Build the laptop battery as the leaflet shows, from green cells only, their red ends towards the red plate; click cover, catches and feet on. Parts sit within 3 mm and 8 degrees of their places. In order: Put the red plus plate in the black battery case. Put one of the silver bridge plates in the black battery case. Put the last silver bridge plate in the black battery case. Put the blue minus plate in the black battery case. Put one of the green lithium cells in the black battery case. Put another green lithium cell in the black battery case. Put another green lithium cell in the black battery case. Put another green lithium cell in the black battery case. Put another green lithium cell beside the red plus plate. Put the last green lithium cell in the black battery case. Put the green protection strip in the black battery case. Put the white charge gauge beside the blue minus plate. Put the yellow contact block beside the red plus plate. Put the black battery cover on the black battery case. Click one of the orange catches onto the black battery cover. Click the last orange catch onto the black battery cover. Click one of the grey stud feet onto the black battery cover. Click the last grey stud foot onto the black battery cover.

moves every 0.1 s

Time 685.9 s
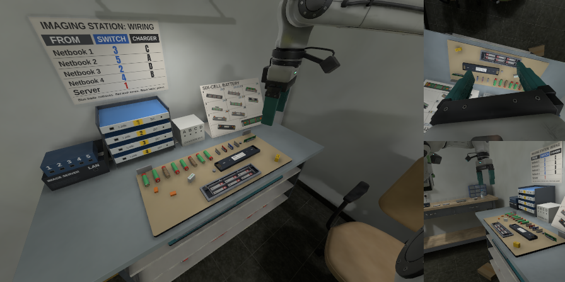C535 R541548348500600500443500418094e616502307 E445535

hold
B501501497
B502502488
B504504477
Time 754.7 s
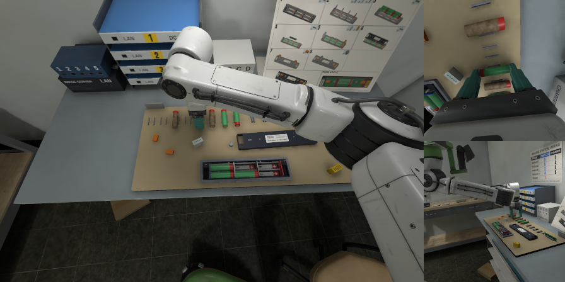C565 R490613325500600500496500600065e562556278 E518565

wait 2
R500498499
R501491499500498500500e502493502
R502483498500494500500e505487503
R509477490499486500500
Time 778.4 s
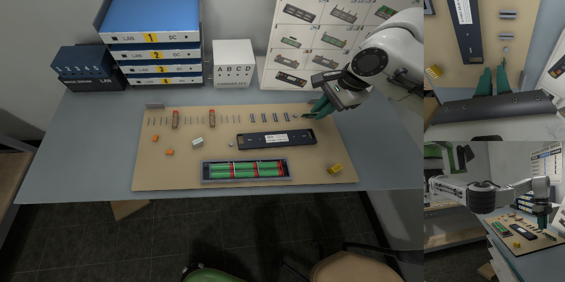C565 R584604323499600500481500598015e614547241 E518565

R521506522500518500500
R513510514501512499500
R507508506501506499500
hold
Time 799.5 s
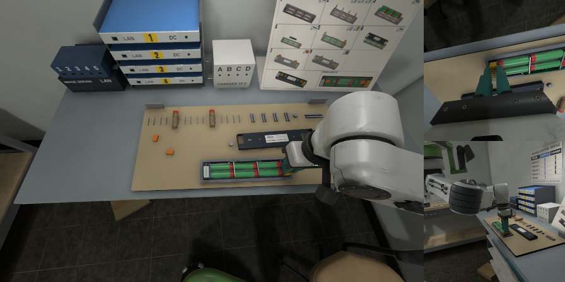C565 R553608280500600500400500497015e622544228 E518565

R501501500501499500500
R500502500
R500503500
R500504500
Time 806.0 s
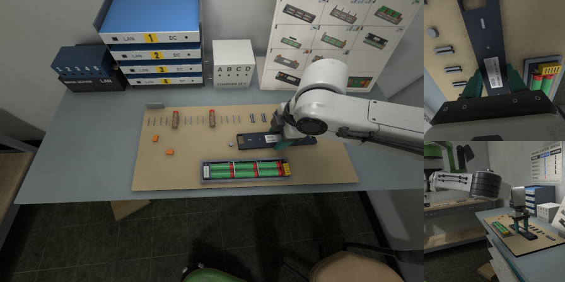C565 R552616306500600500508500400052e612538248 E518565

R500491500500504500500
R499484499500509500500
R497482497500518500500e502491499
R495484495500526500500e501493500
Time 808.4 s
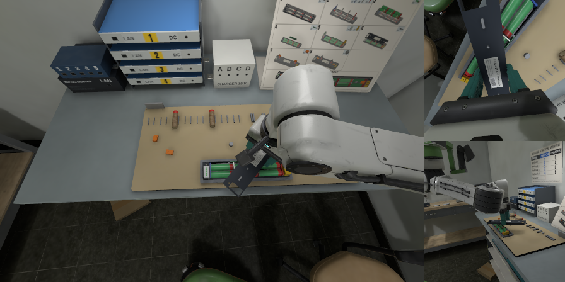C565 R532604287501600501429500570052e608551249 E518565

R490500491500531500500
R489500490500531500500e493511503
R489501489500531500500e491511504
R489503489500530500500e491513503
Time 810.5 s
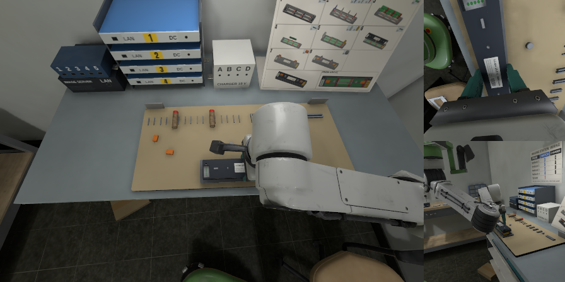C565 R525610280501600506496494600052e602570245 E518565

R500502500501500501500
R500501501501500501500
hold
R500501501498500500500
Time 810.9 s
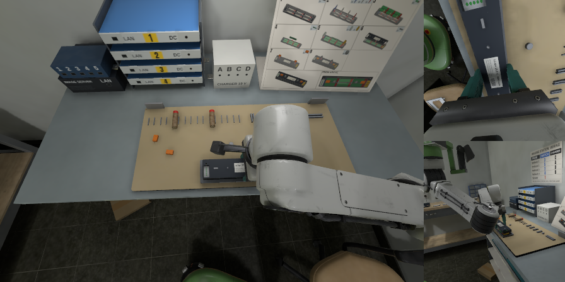C565 R525610281500600507496493600052e602570244 E518565

R500502500496500499500
R500503500495500498500
R500503500496500498500
R499502500
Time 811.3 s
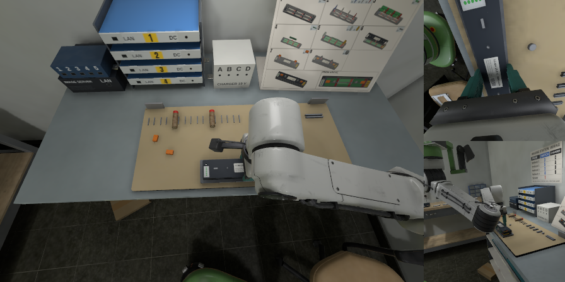C565 R525612281502600501496500600052e600570246 E518565

R499501500499500500500
R499502500500500501500
R500502500500500502500
hold
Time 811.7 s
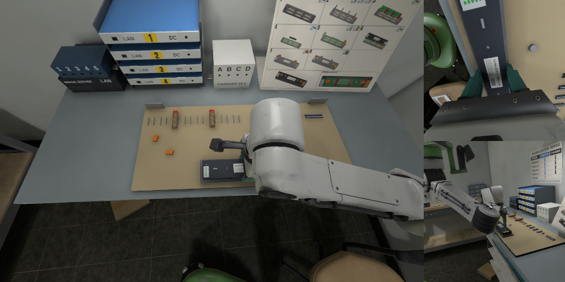C565 R524613281500600500496500600052e600571245 E518565

R500501500
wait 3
R500503500
R500505500
R500507500
R500510500
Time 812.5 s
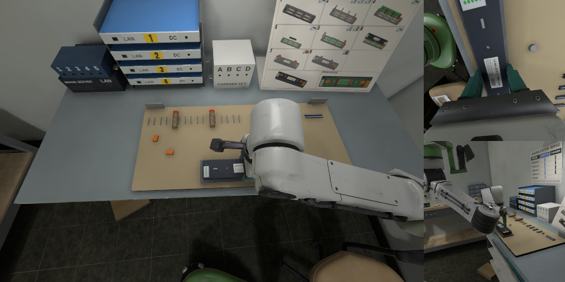C565 R524613281500600500496500600052e601571245 E518565

R500511500
R500513500
R500515500
R500500500
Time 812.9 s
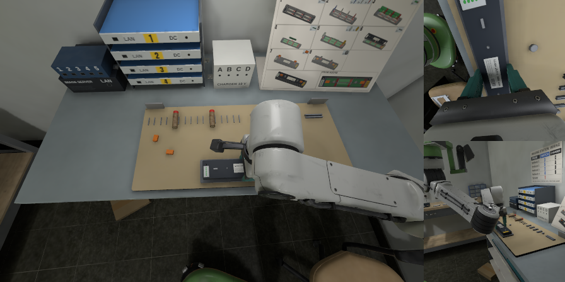C565 R524613281500600500496500600052e601572245 E518565

hold
hold
hold
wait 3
R500499500
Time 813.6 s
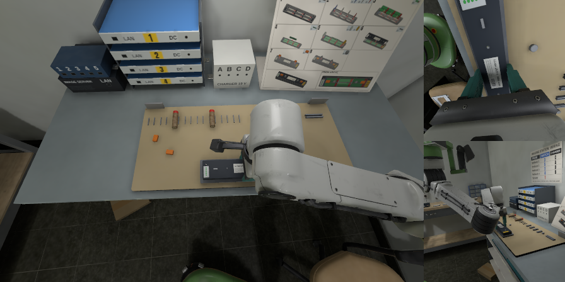C565 R524613281500600500496500600052e600572245 E518565

hold
hold
R500499500500500500510
R500499500500500500509
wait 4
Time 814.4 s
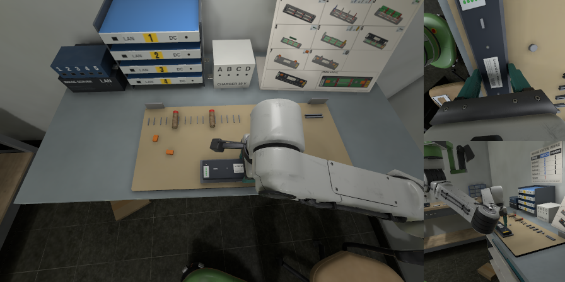C565 R524613281500600500496500600061e600572245 E518565

R500497500
R500493500
R500488500e503489506
R500484500e505480510
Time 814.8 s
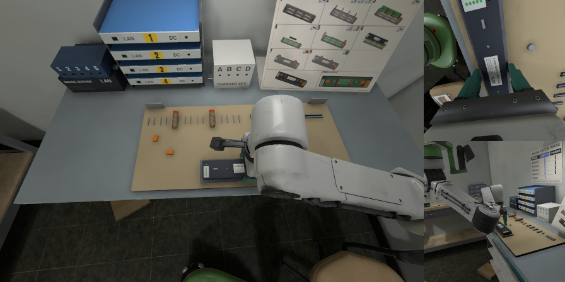C565 R524610281500600500496500600061e601570246 E518565

R500486499e505481508
R500492500
R500498500
hold
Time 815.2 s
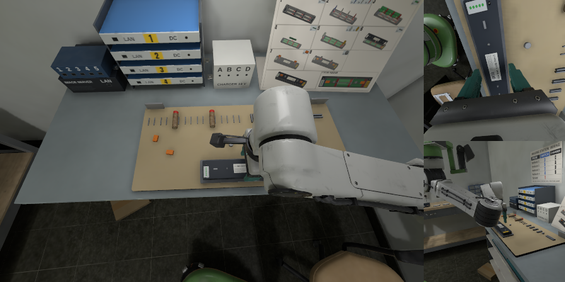C565 R524607281500600500496500600061e602565248 E518565

hold
R494493501500496500471
R487487503500491500500e496479519
R476487506500484500500e490469530
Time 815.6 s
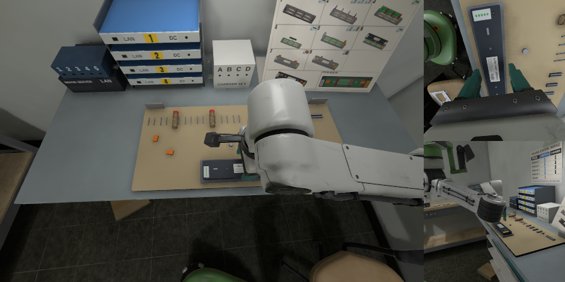C565 R521603282500600500487500599061e601561252 E518565

R466491508500478500500e477476535
R459495509500473500500e468487534
R458498510500471500500e465491531
R459499510500470500500e465492528
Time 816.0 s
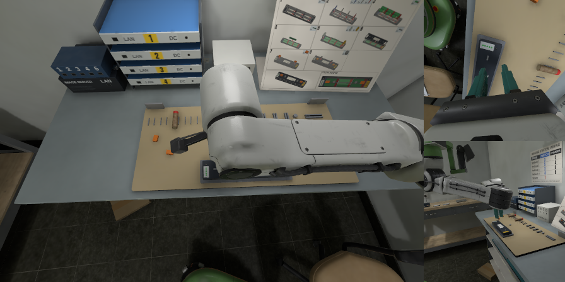C565 R504602286501600500450500586032e589554266 E518565

R460500510500470501500e466492524
R461500509500470501500
R461500509500470500500
R460500509500470500500
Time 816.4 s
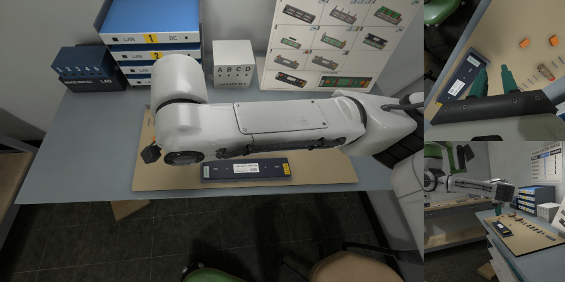C565 R487602290501600500417501556032e573550276 E518565

R459500510500470501500
R459502510500471501500e462493514
R461506509501474500500e462493512
R471512507501480500500e472498507
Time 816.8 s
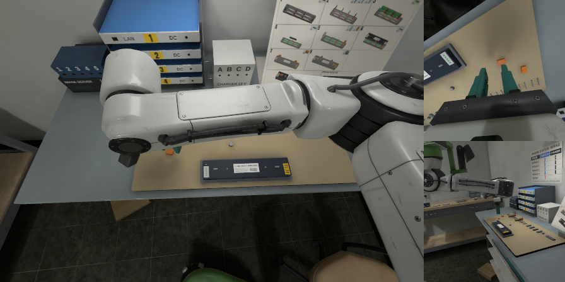C565 R470604294501600500402501519032e557547282 E518565

R482515504500487501500
R493511502500494501500
hold
hold
R500499500500500500500
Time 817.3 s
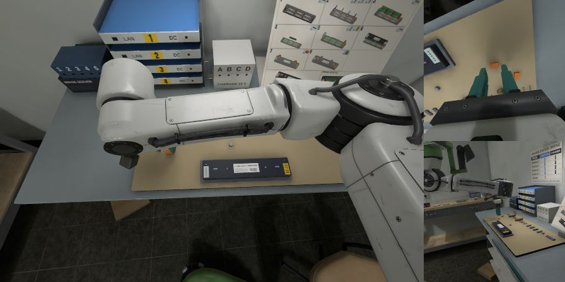C565 R467607295500600500401500510032e552548283 E518565

hold
R500504500
R500512500
R500517500
R500516499
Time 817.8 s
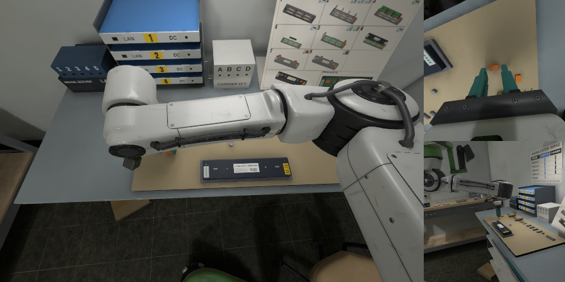C565 R467612295500600500401500510032e552551282 E518565

R500512499
R500509500
R500506500500501500500
hold
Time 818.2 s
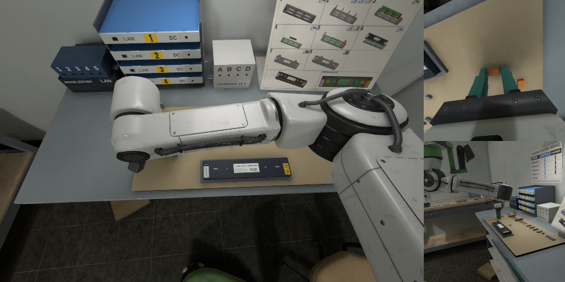C565 R467616295500600500401500511032e552553281 E518565

hold
hold
R501500500500500500478
hold
hold
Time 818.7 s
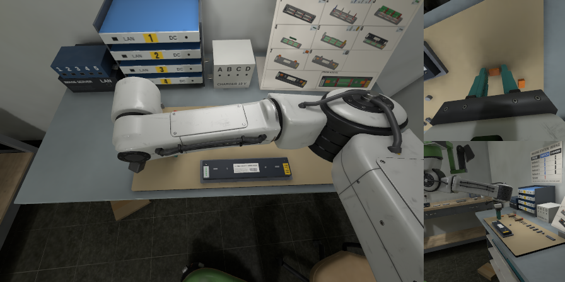C565 R467616295500600500401500511029e552554281 E518565

hold
hold
hold
R500494500
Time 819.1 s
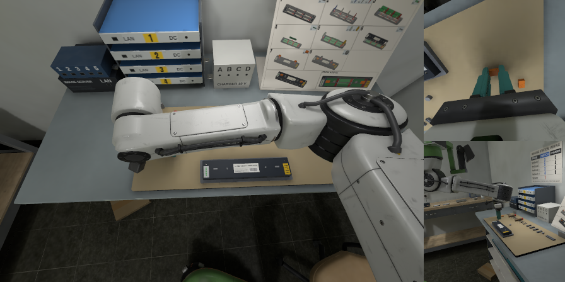C565 R467616295500600500401500511021e552554281 E518565

R501486499500499500500
R507477497500498500500e508485503
R516471493500497500500e517481502
R529473488500496500500
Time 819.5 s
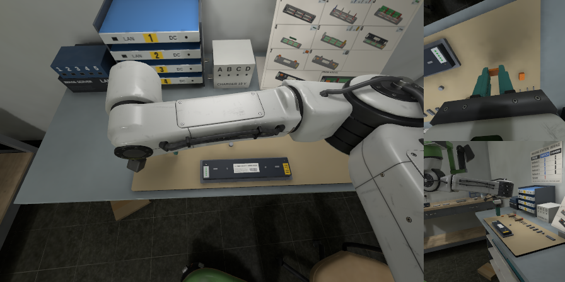C565 R472606293500600500400500508021e556548282 E518565

R541481483500495500500
R547490480500495500500
R550496479499495499500e548497482
R547502480499495499500e545497480
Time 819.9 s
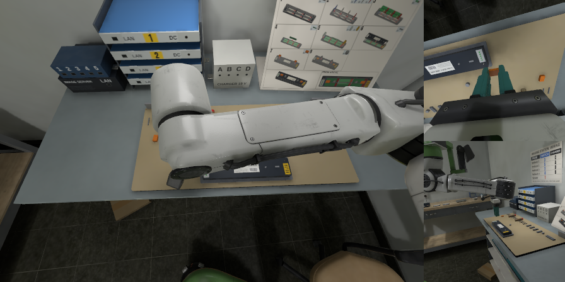C565 R492602284500600500400500500021e575546276 E518565

R541507483
R529511487500498500500
R516514493500498500500
R506512497
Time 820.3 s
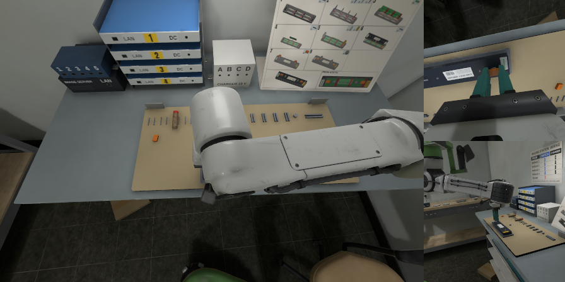C565 R502607280500600500400500497021e588548269 E518565

R502506499
hold
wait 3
R500501500
R500502500
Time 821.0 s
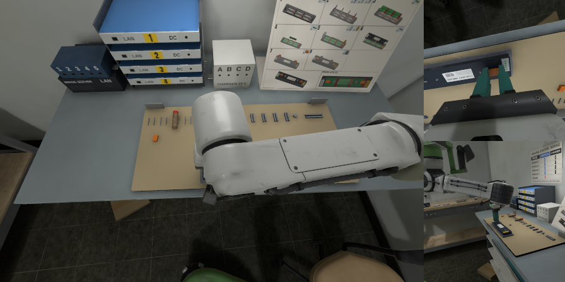C565 R503608280500600500400500497021e588549268 E518565

R500504500
R500505500
R500505500
R500505500
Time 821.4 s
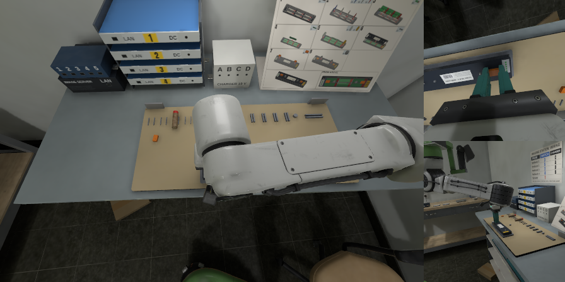C565 R503610280500600500400500497021e588551268 E518565

R500507500
R500509500
R500511500
R500500500
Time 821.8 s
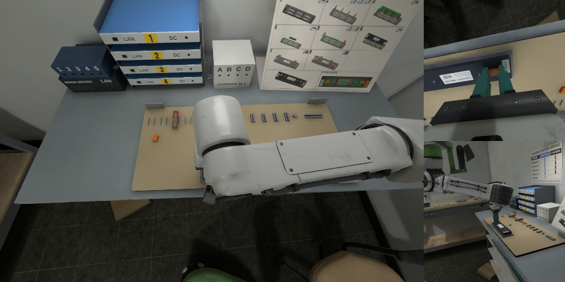C565 R502610280499600501400499497021e588551268 E518565

hold
hold
hold
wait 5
R500500500500499500510
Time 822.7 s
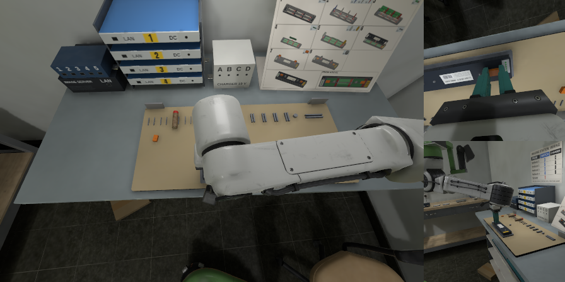C565 R502610280500600500400500497021e588551268 E518565

R500500500500499500509
hold
hold
hold
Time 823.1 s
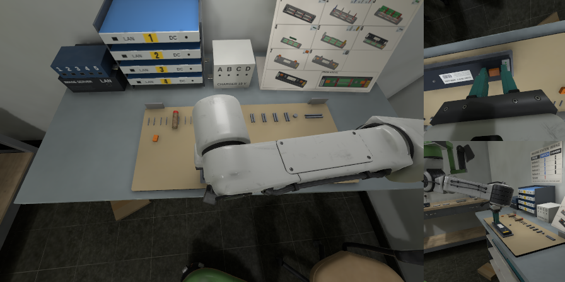C565 R502610280500600500400500496030e588551268 E518565

hold
R500495500
R499487500500501500500
R491482505
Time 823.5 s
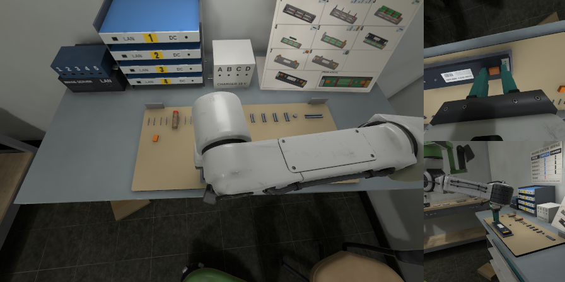C565 R502608280500600500400500497030e588550268 E518565

R478481512500502500500
R467486519500503499500
R458492523500504500500e456491524
R453497525500504500500
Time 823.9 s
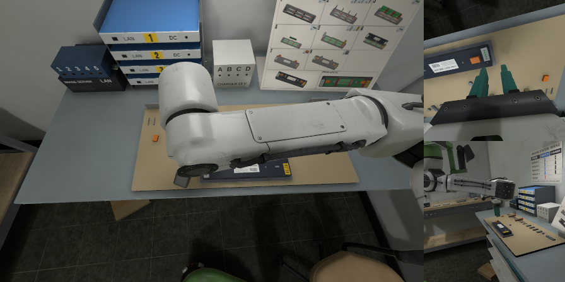C565 R489602287500600500400500501030e575546277 E518565

R452499526500504500500
R453500526500504500500
R453500526501504501500e452496512
R454502525501504501500e453496509
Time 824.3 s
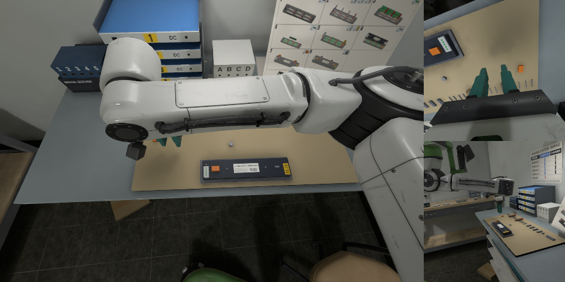C565 R469602298500600499400500507030e554545283 E518565

R458505523501503500500e454497506
R467509519501503500500
R479514512
R490514506
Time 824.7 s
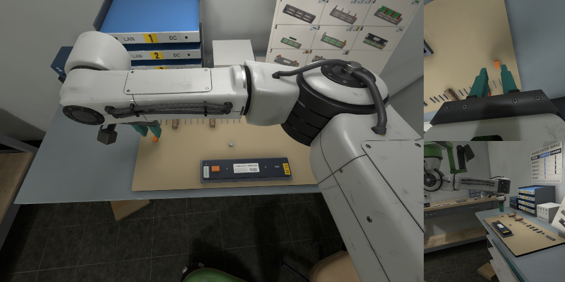C565 R455606306501600500401501511030e538545285 E518565

R497507503
hold
hold
hold
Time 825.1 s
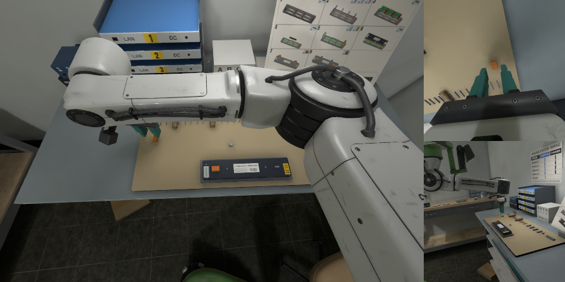C565 R454607307500600500401500511030e537546285 E518565

R500509500500501500494
R500517500
R500518500
R500513500
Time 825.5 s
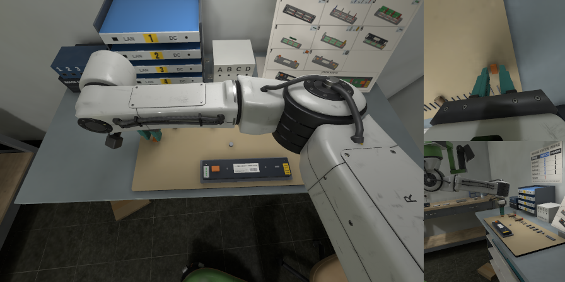C565 R454614307500600500401500512024e537550284 E518565

R500510500
R500507500
R500504500
hold
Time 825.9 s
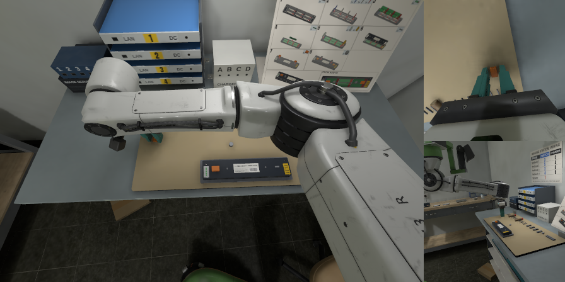C565 R454616307500600500401500512024e536552283 E518565

hold
hold
R500500499500500500476
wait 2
R501499500
hold
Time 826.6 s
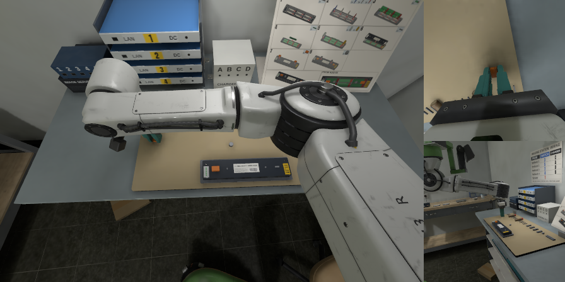C565 R454616307500600500401500512014e537552283 E518565

hold
hold
hold
R500495500500501500500
R502487499500503500500e502490503
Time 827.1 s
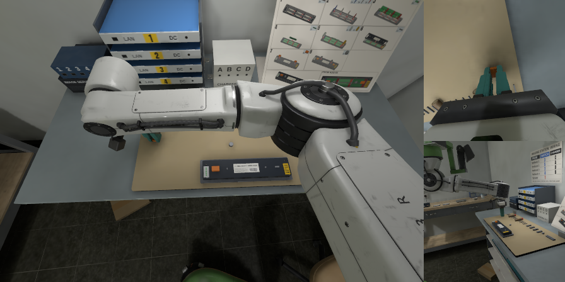C565 R454615307500600500401500513014e537551283 E518565

R509479497500506500500
R520474495500510500500
R532476491499514500500
R542481489499517500500e544497496
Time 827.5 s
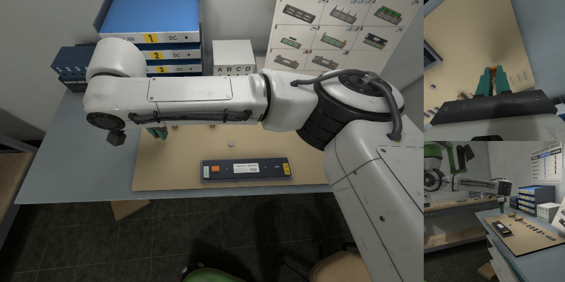C565 R464605304500600500404500529014e546548284 E518565

R549488487500520500500e550500492
R552492486500522500500e551503488
R552496485499523500500
R552499486499524500500
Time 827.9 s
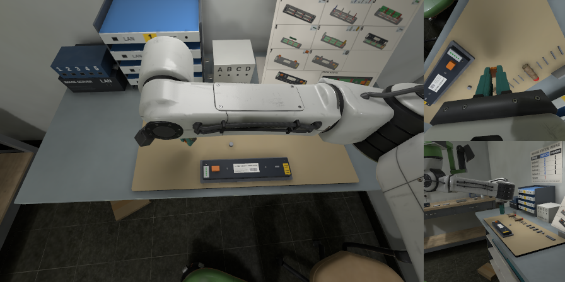C565 R486602298499600500418499558014e567549279 E518565

R553500486499525499500e548508477
R553500485500525499500e547506474
R553500485500525499500e546507470
R552500485499524500500e545507466
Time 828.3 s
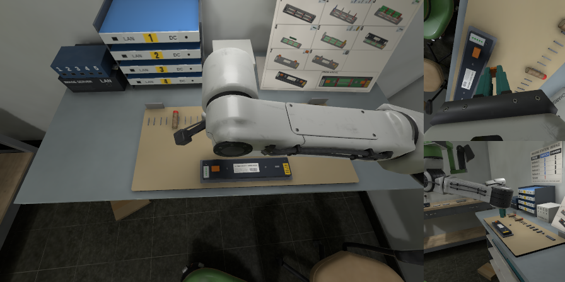C565 R508602292500600500445499583014e588552267 E518565

R552500486499524500500e543506463
R552500486500523499500e540505461
R552500486500522499500e538504458
R551500486500520500500e535503455
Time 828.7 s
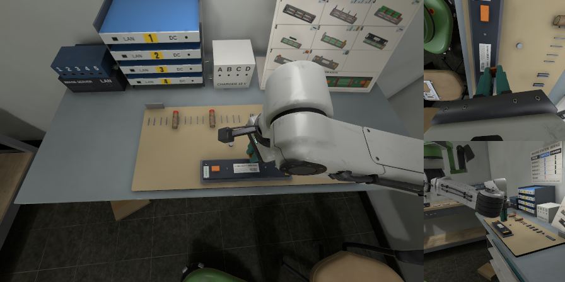C565 R531602286500600500476500597014e605555250 E518565

R547503487499518500500e530504456
R541508488499515500500e523505460
R529512492500510499500
R516514496500506499500
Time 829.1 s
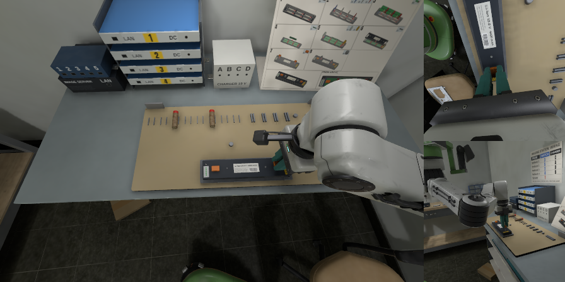C565 R546606282500600500494500600014e615557233 E518565

R505511499
R501506500500501500500
R500501500
hold
